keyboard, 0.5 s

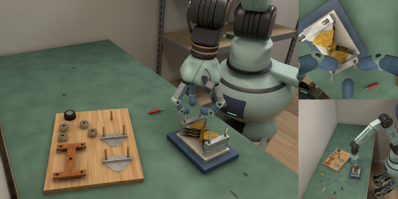R 125 378 580, -3 100 0, -87 -2 49, 32, tips 0 -24 133, 21 12 133, -21 12 132. Base. Camera 497, 2 52 86, 100 -3 0

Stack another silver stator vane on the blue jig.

> a96 w3 q57 j1
